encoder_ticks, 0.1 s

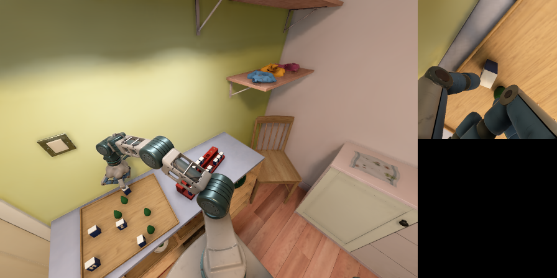R joints 32 -57 56 53 -15 67 -134, 664 186 902, 2 12 -99, -99 11 0, 32, tips 0 -26 158, -23 0 98, 0 24 158, -21 0 125. Torso joints 591. Base. Camera 7 108 1576, 61 -50 -62, -64 -77 0
2410,1394,2688,2646,1876,2805,524,32,0,-26,158,-23,0,98,0,24,158,-21,0,125,591,0,0,2048

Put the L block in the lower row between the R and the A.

2416,1390,2696,2643,1881,2798,520,32,0,-27,157,-23,0,98,0,25,158,-21,0,124,591,0,0,2048
